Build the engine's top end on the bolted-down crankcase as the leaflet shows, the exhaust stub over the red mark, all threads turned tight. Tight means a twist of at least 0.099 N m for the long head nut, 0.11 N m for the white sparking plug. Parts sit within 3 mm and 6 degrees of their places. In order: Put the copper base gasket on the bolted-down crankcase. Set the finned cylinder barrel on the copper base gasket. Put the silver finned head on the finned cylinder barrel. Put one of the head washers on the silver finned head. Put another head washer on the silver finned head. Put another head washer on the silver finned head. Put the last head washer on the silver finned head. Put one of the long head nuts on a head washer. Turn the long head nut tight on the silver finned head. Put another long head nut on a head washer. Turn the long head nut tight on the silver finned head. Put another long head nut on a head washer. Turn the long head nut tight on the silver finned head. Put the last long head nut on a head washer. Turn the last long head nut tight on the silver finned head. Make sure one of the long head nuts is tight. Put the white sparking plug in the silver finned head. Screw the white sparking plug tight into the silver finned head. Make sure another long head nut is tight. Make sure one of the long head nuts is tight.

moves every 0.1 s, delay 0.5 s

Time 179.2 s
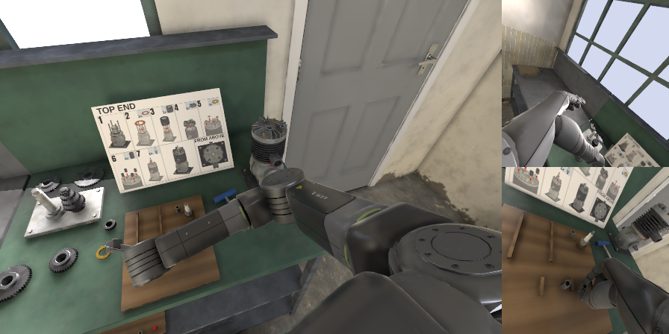C545 R455660323501600499527500596000t515543624i515570626m506543574r490541566l479539560e520599328 L387510242507543590600503491096t515512623i521394624m504394625r487393622l472396602e409538134 E466545

R500494501t501513495m500500497r500500497l501501497
R500488501t501512495m500500497r500500497
R501483501m500500497r500500497l500500498
R501481501m500500497r500500497l500500498e498491506
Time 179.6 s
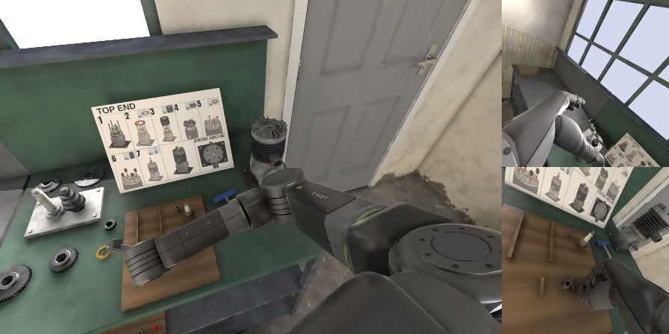C545 R455660323501600499527500596000t515543624i515567625m507543573r490541565l479539559e520599328 L387510242507543590600503491096t515512623i521394624m504394625r487393622l472396602e409538134 E466545

R501481500e496488507
R500485500m500500497r500501497l500501498e496488506
R500492501e497493503
Rm500500497l500501498
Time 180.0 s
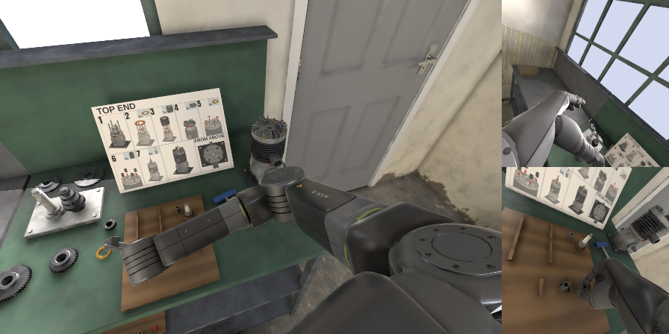C545 R455657323500600500527500596000t515545623i516567625m507544569r490541561l479540555e520598329 L387510242507543590600503491096t515512623i521394624m504394625r487393622l472396602e409538134 E466545

Rm500501498r499501499
hold
R502498502
R507489509500501500500m500501499r500501499l500501499e504485510
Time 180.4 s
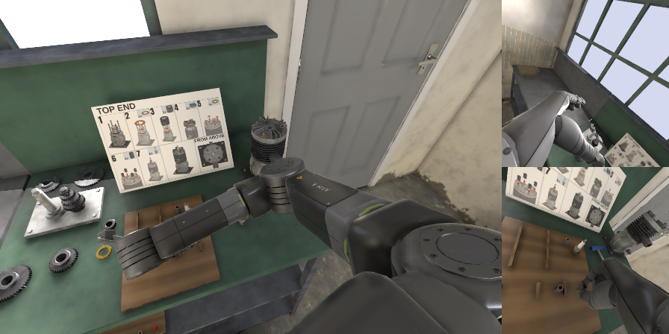C545 R455650323500600500527500596000t515545623i516567625m507544566r490541558l479540553e519594331 L387510242507543590600503491096t515512623i521394624m504394625r487393622l472396602e409538135 E466545

R513479519e509469520
R519470528500502500500e515456526
R523467531500502500500e518449525
R525463534500503500500e522443523
R525464534500503500500e525450517
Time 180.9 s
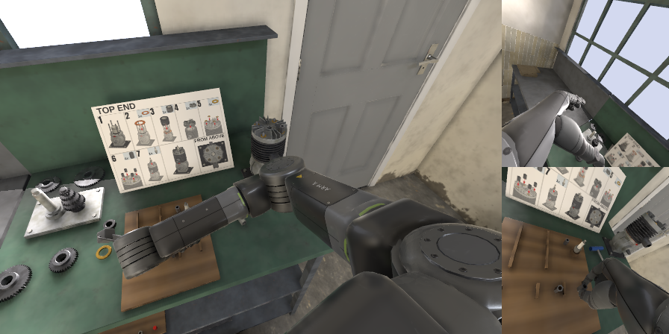C545 R455649323501600499527500596000t515545623i516567625m507545563r490542557l478541551e519593332 L387510242507543590600503491096t515512623i521394624m504394625r487393622l472396602e409538135 E466545

R525465534499503500500e532463512
R526465534e533473507
R526466535500502500500e536477505
R526468535500502500500e533481502
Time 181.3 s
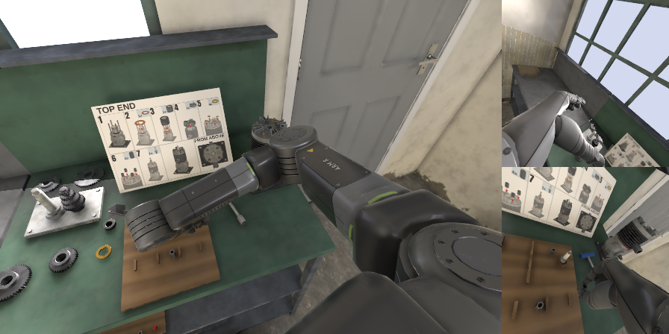C545 R462639333500600500529500596000t515545623i516567625m507545563r490543556l478542551e525577341 L387510242507544590600503491096t515512623i521394624m504394625r487393622l472396602e409538134 E466545

R526469536500503500500e532483500
R527469537500503500500e533481499
R528472538500502499500
R529474538500502499500
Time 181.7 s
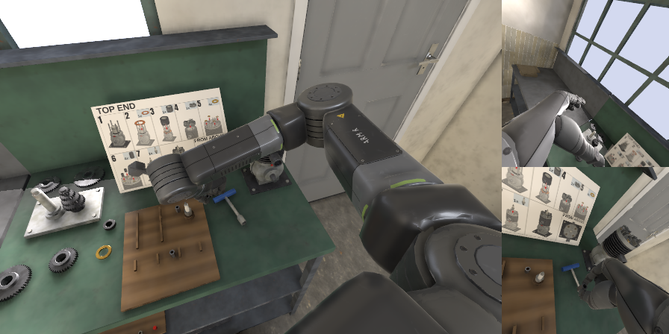C545 R472624347500600499533500594000t515545623i516567625m507545563r490543556l478542551e538561346 L387510242507543590600503491096t515512623i521394624m504394625r487393622l472396602e409539134 E466545

R528474539501503500500
R530478541501503500500t502511496
R530482542501502500500
R531485542500502500500e520492494
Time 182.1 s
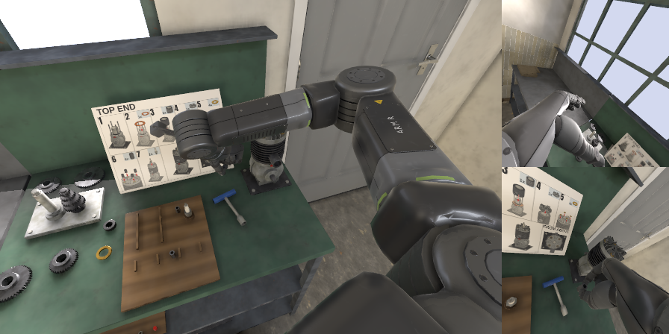C545 R483611361500600500536501593000t515545623i516567625m507545563r490543556l478542551e552553347 L387510242507543590600503491096t515512623i521394624m504394625r487393622l472396602e409539134 E466545

R531490543500503500500
R531494543
R532502543501502500500
R531507541501502500500
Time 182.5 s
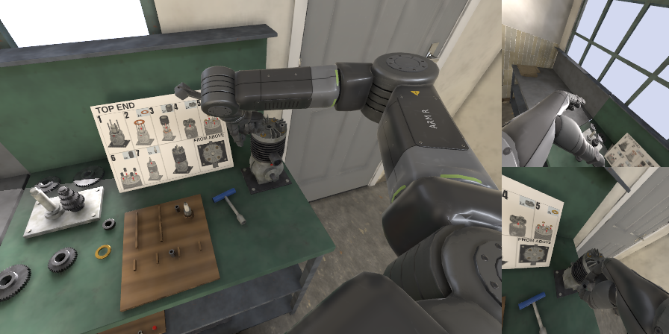C545 R495600377500600500540500592000t515545623i516567625m507545563r490543556l478542551e563548344 L387509242507544590600503491096t515512623i521394624m504394625r487393622l472396602e409538134 E466545

R525511534501502500500
R517510524501502500500
R508507513
R502502504
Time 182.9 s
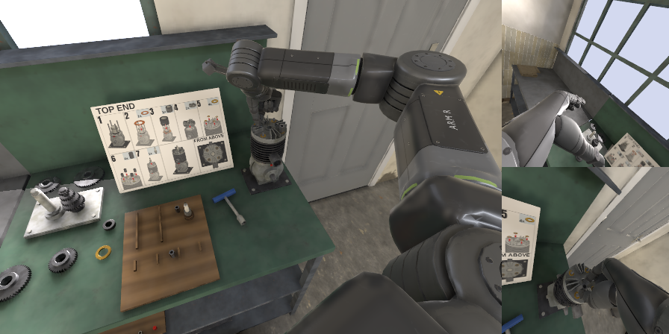C545 R508596395500600500542500591000t516544624i516567625m507545563r490543556l478542551e570547342 L387510242507543590600503491096t515512623i521394624m504394625r487393622l472396602e409539134 E466545

hold
hold
hold
hold
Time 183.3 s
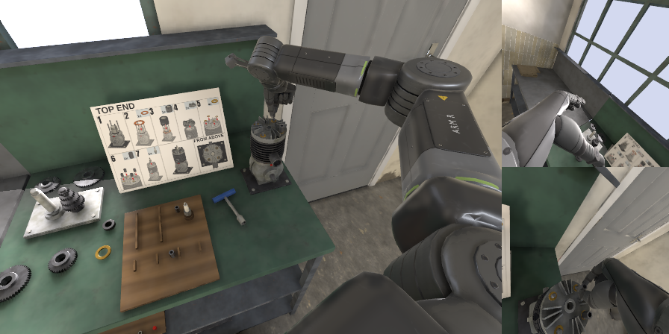C545 R518600408500600500545500589000t516544624i516567625m507545563r490543556l478542551e573549341 L387509242507544590600503491096t515512623i521394624m504394625r487393622l472396602e409539134 E466545

hold
R499500500
hold
hold
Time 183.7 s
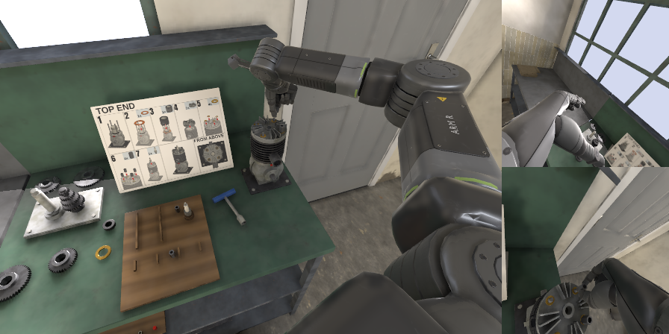C545 R519600410500600500545500589000t516544624i516567625m507545563r490543556l478542551e573549342 L387510242507544590600503491096t515512623i521394624m504394625r487393622l472396602e409539134 E466545

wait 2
R499499501499499501500
R499501502
R500503501
R500504500
R500504500
R500505500
R500505500
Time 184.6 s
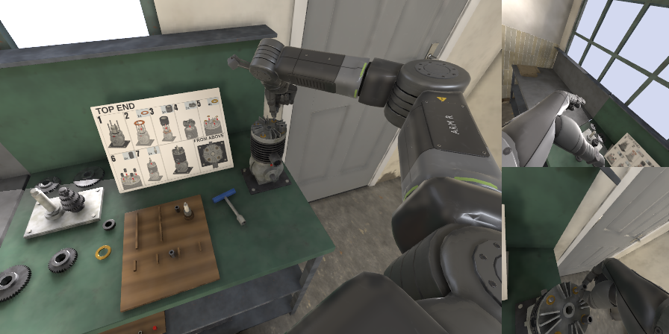C545 R518601409500600500545500589000t516544624i516567625m507545563r490543556l478542551e573549342 L387510242507544590600503491096t515512623i521394624m504394625r487393622l472396602e409539134 E466545

R500504501
R499504501
R499503501
hold
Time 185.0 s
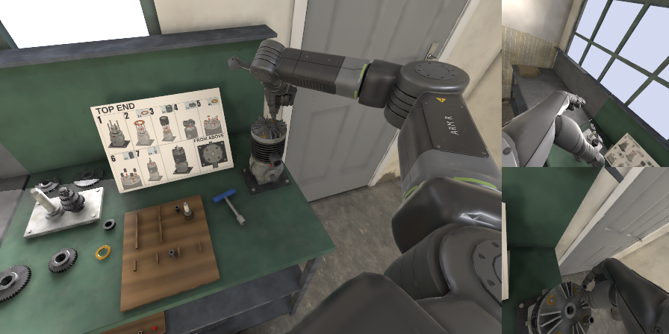C545 R518602410499600500544501590000t516544624i516567625m507545563r490543556l478542551e573550341 L387510242507544590600503491096t515512623i521394624m504394625r487393622l472396602e409539134 E466545

hold
R500500501500500500500
hold
hold
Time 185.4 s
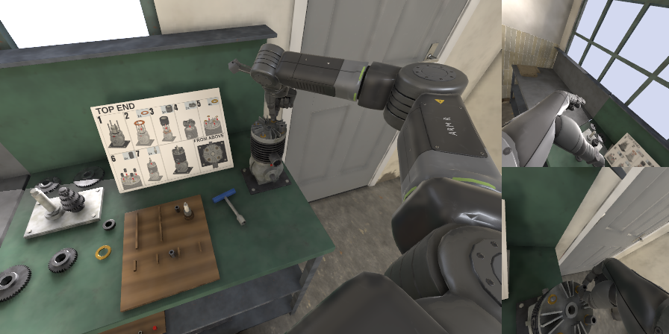C545 R519604410499600500545500590000t516544624i516566625m507545563r490543556l478542551e573551342 L387510242507544590600503491096t515512623i521394624m504394625r487393622l472396602e409539134 E466545

hold
R500500501
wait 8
Rt501507497i501493498
Rt500501500i500499500
Rt500499500i500501500
Rt500499500i500502500
Rt500498500i500502500
Ri500502500
Ri500501500
Rt500496500i500499500m500499503r500499502l500499501
R496498501497500501500t500491500i500498500m500499506r500497503l501498505
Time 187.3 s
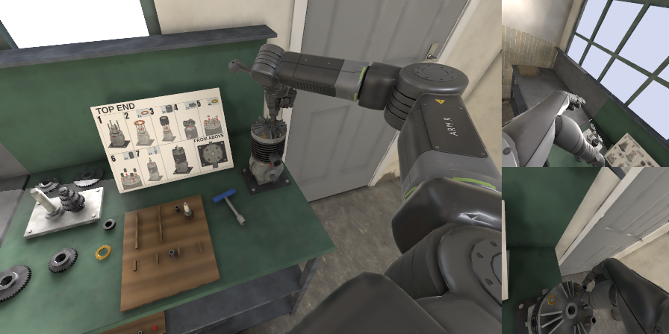C545 R519604410499600500545500590000t515541624i515568625m507545563r490543556l478542551e573551342 L387510242507544590600503491096t515512623i521394624m504394625r487393622l472396602e409539134 E466545

R489496504491500504500t500491500i500497500r500498506l500499504
R492494502489500505500i500497500m500500506r500499504l501498504
R508496493i500495500m500499505r500499503l501498503
R522499493r500500502l501499502
R524504505i499493499r500500502
R509504516i500493499l500501501
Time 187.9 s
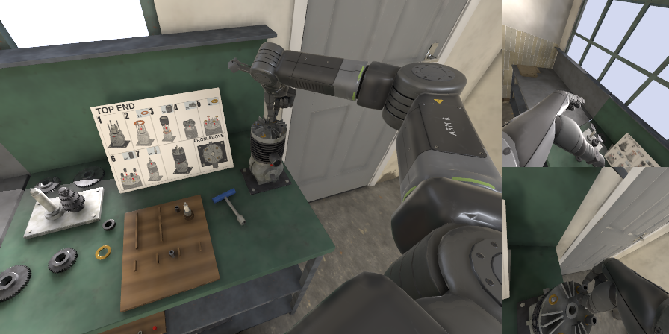C545 R518603410498600497545503589007t515534624i515569625m507544567r490540559l478540554e572551342 L387509242507544590600503491096t515512623i521394624m504394625r487393622l472396602e409539134 E466545

R489502521i500498500m500500501r500500502l500500501
R476500512l500500502
R476497495i500501500
R489495484t506506499
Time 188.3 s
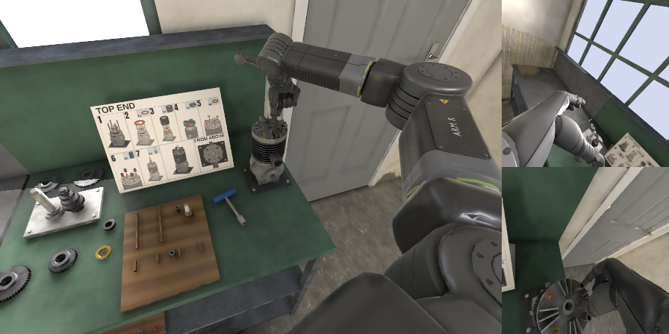C545 R521603408495599489544512589009t515530624i515566626m507543572r490540563l479539557e574550341 L387510242507544590600503491096t515512623i521394624m504394625r487393622l472396602e409539134 E466545

R512496480t501502500m499500501r500501501e523496493
R524499488e525498492
R526504504t499499500e513500495
R511505515i499493499e495501503
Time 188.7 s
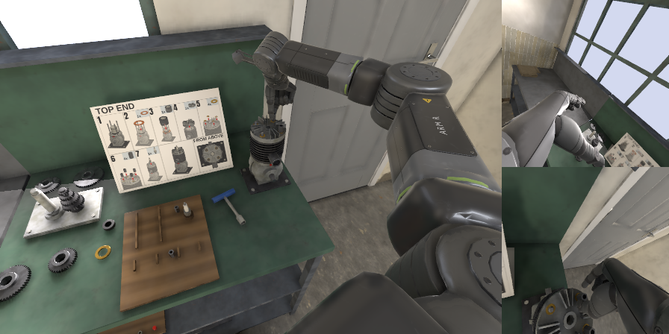C545 R517603414494599489544513589011t513527625i515563626m507543573r490540565l479539559e568551343 L387509242507543590600504491096t515512623i521394624m504394625r487393622l472396602e408539134 E466545

R489502521i500498500
R475500512
R475496495
R490495484t506506500
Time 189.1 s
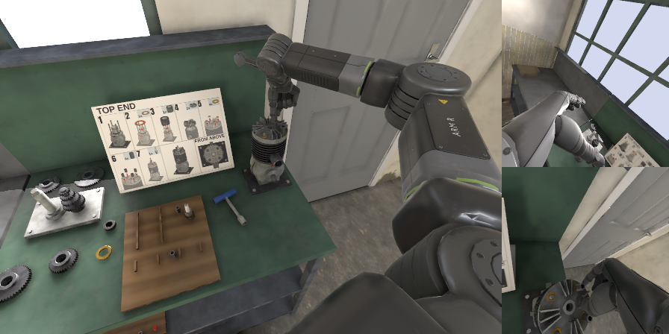C545 R521603409495599489544512589009t515530625i515567626m506543574r490540566l479539559e574550341 L387510242507544590600503491096t515512623i521394624m504394625r487393622l472396602e409539134 E466545

R512496480t502502500
R524499488t500501500
R526504504i499497499
R511505515i499493498
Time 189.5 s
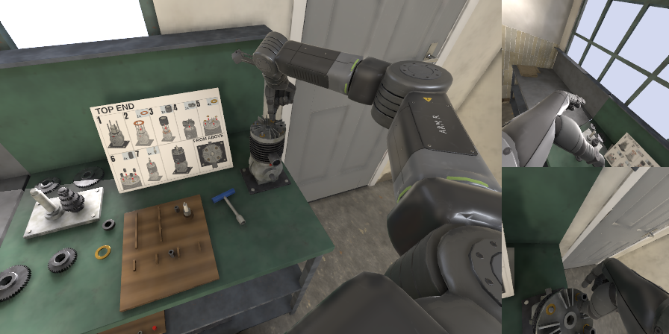C545 R517603414494599489544513589011t513527625i515564626m506543574r490541566l479539559e567551343 L387509242507544590600504491096t515512623i521394624m504394625r487393622l472396602e408539134 E466545

R489502521i500498499
R475500512
R475496496i500501500e489495505
R489495484t507505499
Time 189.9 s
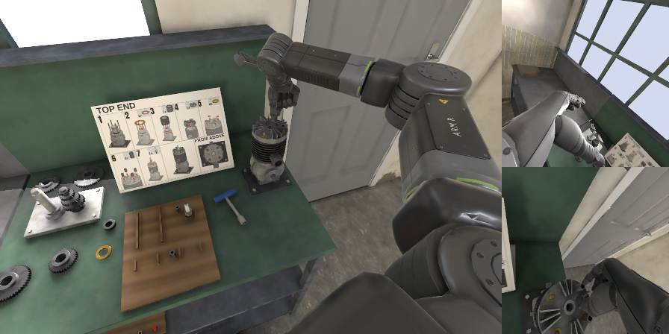C546 R521603409495599489544512589009t515530624i516566626m506543574r490541566l479539559e574551341 L387510242507544590600503491096t515512623i521394624m504394625r487393622l472396602e409539134 E466545

R511497479t502502500
R524500488
R526504504t500499500
R511505516i499493499
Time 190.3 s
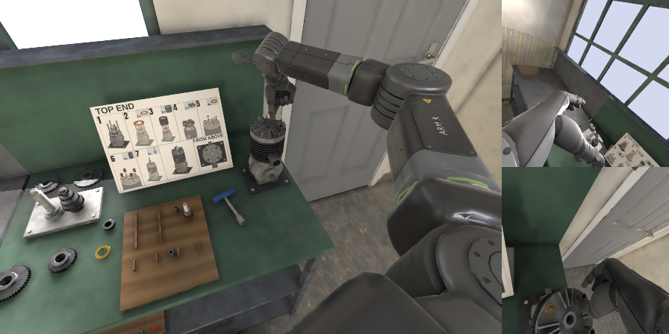C545 R517603414494599489544513589011t512527625i516563625m506543574r490541566l479539559e568551343 L387509242507543590600504491096t515512623i521394624m504394625r487393622l472396602e408539135 E466545

R489502521i500498500
R475499512
R475496495t503502500
R489495484t505506500
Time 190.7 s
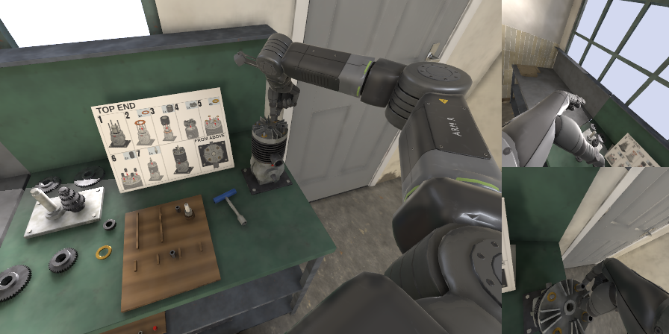C546 R521603409495599489544512589009t515531625i516567626m506543574r490541566l479539559e574550341 L387510242507544590600503491096t515512623i521394624m504394625r487393622l472396602e409539134 E466545

R512497480t501502500e523497493
R525499488e525498492
R526504504e514500495
R511505515i499493499e495501502
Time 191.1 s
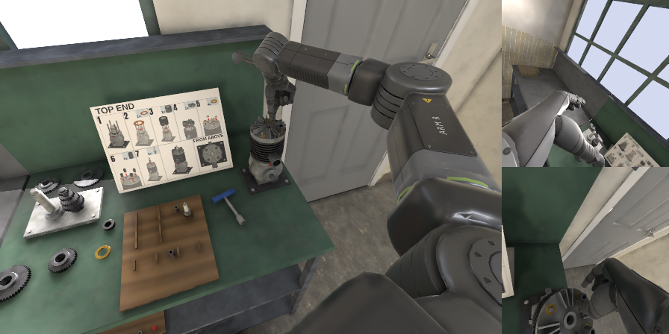C545 R517603414494599489544513589012t513527625i516564625m506543574r490541566l479539559e568551343 L387509242507543590600504491096t515512623i521394624m504394625r487393622l472396602e408539134 E466545

R489502521i500498500
R475499513
R475496496
R489495483t507505500
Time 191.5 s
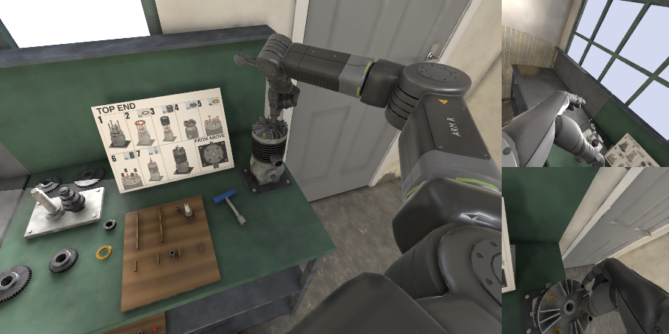C545 R521603409495599489544512589009t515530624i516566626m506543574r490541566l479539559e574550341 L387510242507544590600503491096t515512623i521394624m504394625r487393622l472396602e409539134 E466545

R511497479t502502500i499500500
R524499488
R526504504t499500500i499497499
R512505515i499493498
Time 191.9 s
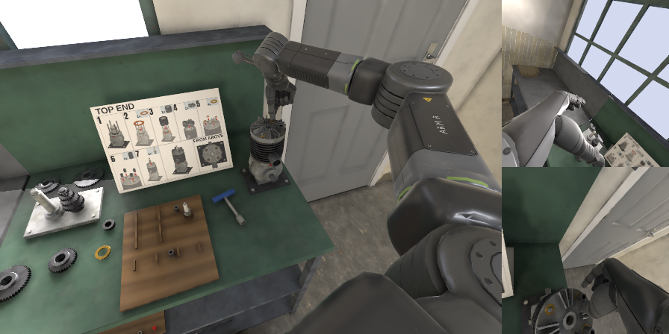C545 R517603415494599489544513589011t512527625i516563626m506543574r490541566l479539559e568551343 L387509242507544590600504491096t515512623i521394624m504394625r487393622l472396602e408539135 E466545

R489502521i500498499
R476500512e475497509
R475496495i500501500
R489495484t507505499
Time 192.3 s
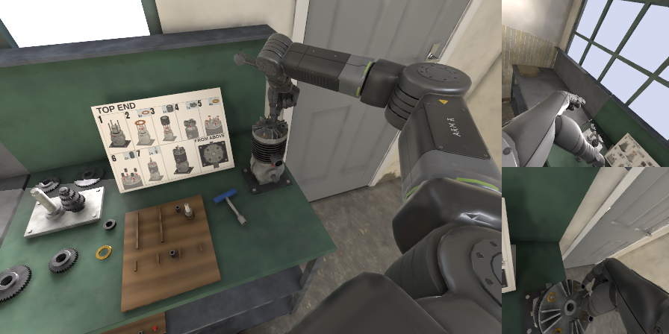C546 R521603409495599489544512589010t516530625i515567626m506543574r490541566l479539559e574551341 L387510242507544590600503491096t515512623i521394624m504394625r487393622l472396602e409539134 E466545

R511497480t502502499
R525499489
R526504504
R511504515i499493499
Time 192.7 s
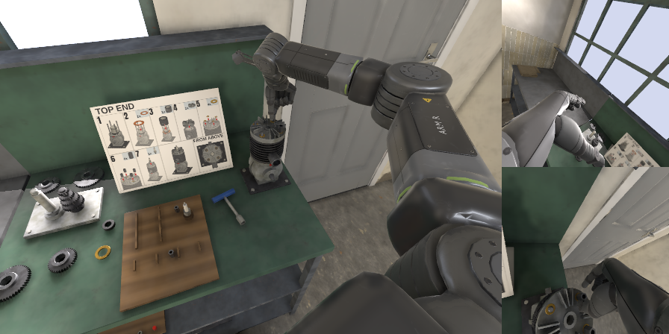C545 R517604414494599489544513589011t512527625i515563625m506543574r490541566l479539559e568551343 L387509242507543590600504491096t515512623i521394624m504394625r487393622l472396602e408539134 E466545

R489502521i500498500
R475500512i500499500
R475496496
R489495484t507505500e506496499
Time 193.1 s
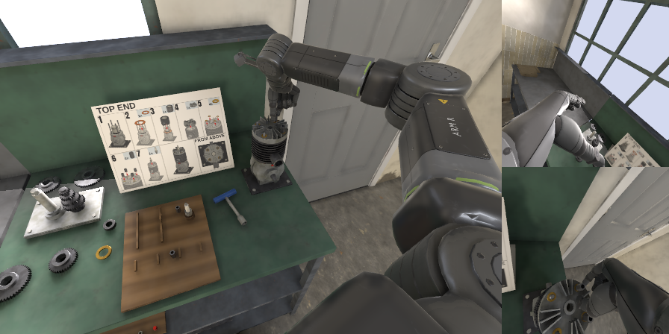C546 R521603409495599489544512589010t516530624i515567626m506543574r490541566l479539559e574550341 L387510242507544590600503491096t515512623i521394624m504394625r487393622l472396602e409539134 E466545

R511497480t502501500e522495491
R524500488t500500501
R526504504t499500500
R512505515i499493499
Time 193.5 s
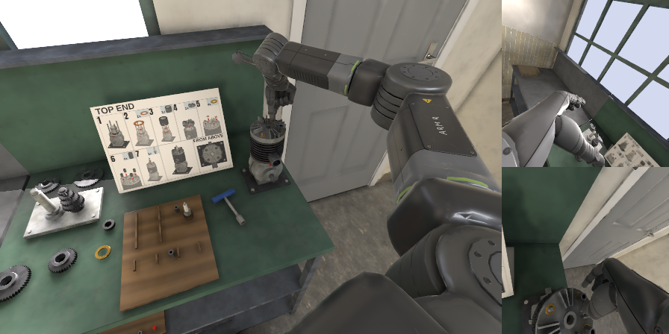C545 R517604414494599489544513589011t513527624i515564625m506543574r490541566l479539559e568551344 L387509242507543590600504491096t515512623i521394624m504394625r487393622l472396602e408539135 E466545

R489502520i500498500
R475499512
R475496496
R484495487t506505500
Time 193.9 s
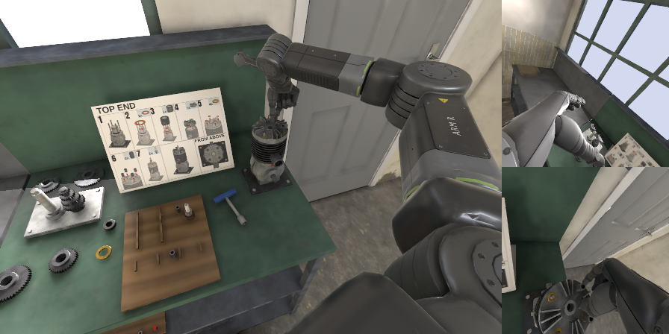C546 R521603409495599489544512589010t516530625i515567626m506543574r490541566l479539559e574550341 L387510242507544590600503491096t515512623i521394624m504394625r487393622l472396602e409539134 E466545

R494497490t502502500
hold
Rt499500500
hold
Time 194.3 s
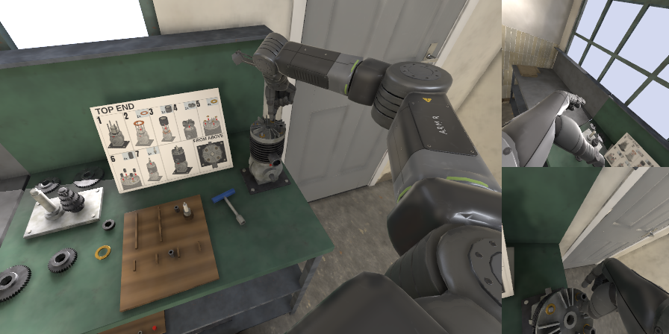C545 R517604414494599489544513589011t513527625i516563626m506543574r490541566l479539559e568551343 L387509242507543590600504491096t515512623i521394624m504394625r487393622l472396602e408539134 E466545

R501499499
R510499493
R522499489
R526502498
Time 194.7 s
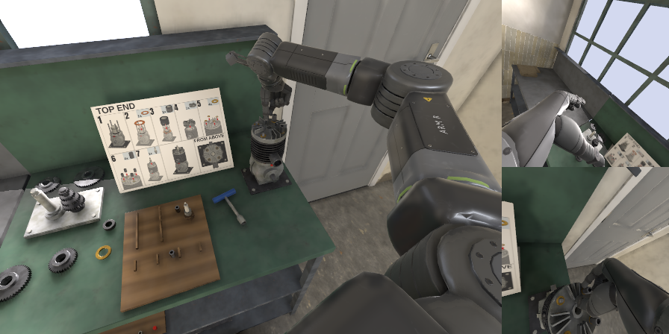C545 R515603411494599489544512589008t516530624i516563626m506543574r490541566l479539559e568551343 L387510242507544590600503491096t515512623i521394624m504394625r487393622l472396602e409539134 E466545

R526506511
R503504517e486499506
R482501517e473497509
R474497504
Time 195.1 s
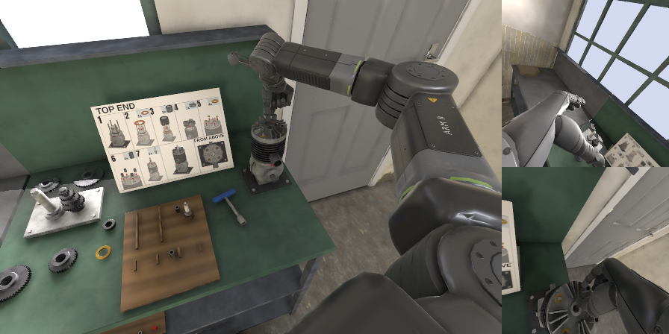C545 R516602409494599490543512589009t515530624i517565626m506543574r490541566l479539559e570551342 L387510242507544590600503491096t515512623i521394624m504394625r487393622l472396602e409539134 E466545

R479495489t506503500
R499496481t505504500
R519498482t501501500
R526501497i499500500
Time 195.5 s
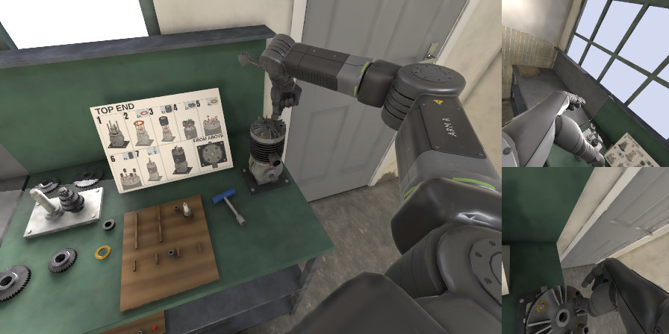C545 R521604414494599489544513589009t512529625i516564626m506543574r490541566l479539559e571551342 L387509242507543590600504491096t515512623i521394624m504394625r487393622l472396602e408539135 E466545

R524506510i499494499
R501503518i500496499
R480501518
R473498504i499500500
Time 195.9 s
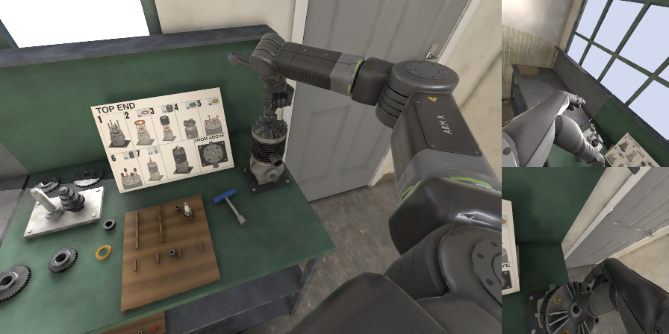C545 R517603409494599490544512589009t515530625i516566626m506543574r490541566l479539559e571550342 L387510242507544590600503491096t515512623i521394624m504394625r487393622l472396602e410538134 E466545

R479495489t507503500e496496502
R500496481e515494494
R520498481
R526501496t500500499
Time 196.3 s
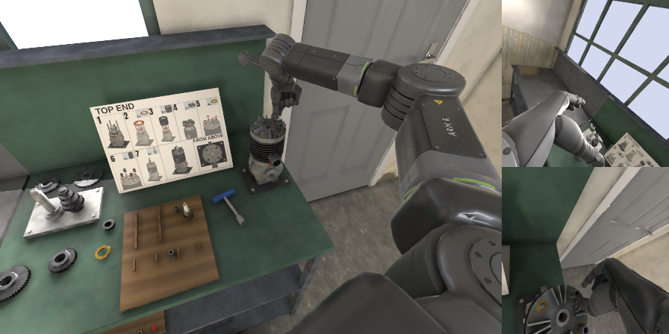C545 R521604414494599489544513589009t512529625i516563626m506543574r490541566l479539559e571551342 L387509242507543590600504491096t515512623i521394624m504394625r487393622l472396602e408539135 E466545

R523505510i500493498
R500503520t499500500
R480501519
R473498503i500501500
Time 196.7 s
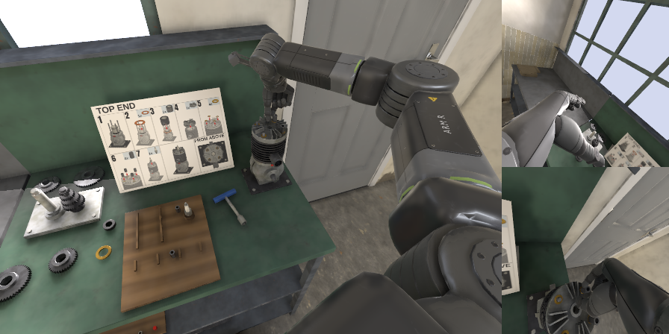C545 R517603409494599490544512589010t515530625i515567627m506543574r490541566l479539559e570550342 L387510242507544590600503491096t515512623i521394624m504394625r487393622l472396602e410539134 E466545

R478496488t507504500
R500496481t505504499
R520498482t501501500
R526501497
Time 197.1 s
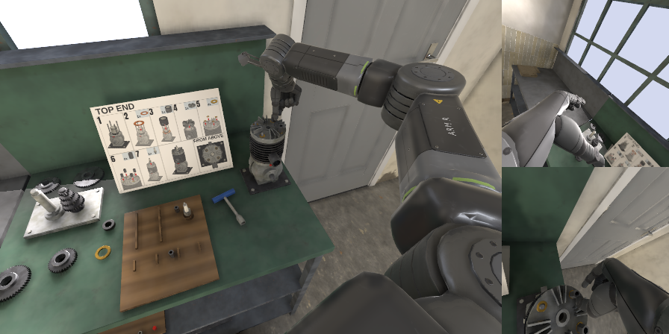C545 R521604414494599489544513589010t512528624i516563625m506543574r490541566l479539559e571551342 L387509242507543590600504491096t515512623i521394624m504394625r487393622l472396602e408539135 E466545

R522505510i499493499
R499503519e485499506
R480502518e472497510
R474498504i499500500
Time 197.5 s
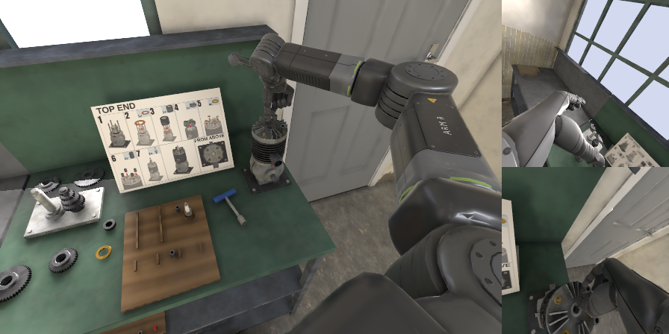C545 R517603409494599490544512589010t516530624i516567626m506543574r490541566l479539559e570551342 L387510242507544590600503491096t515512623i521394624m504394625r487393622l472396602e410539134 E466545

R479495489t506504499
R500495481t504503499
R520497482t501501500
R526501496
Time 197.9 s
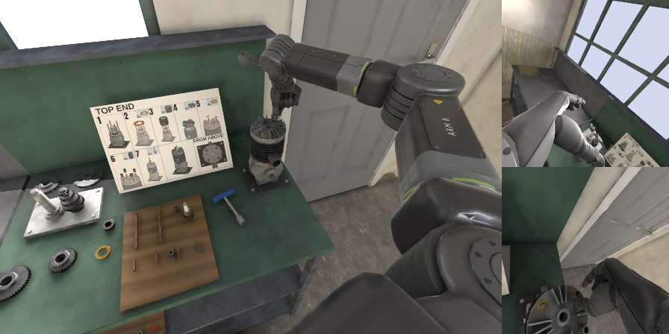C545 R521604414494599489544513589010t512528625i516563625m506543574r490541566l479539559e571551342 L387509242506543590600504491096t515512623i521394624m504394625r487393622l472396602e408539135 E466545

R525506510i499495499
R502503518i500495499
R481501518i500499500
R474498504
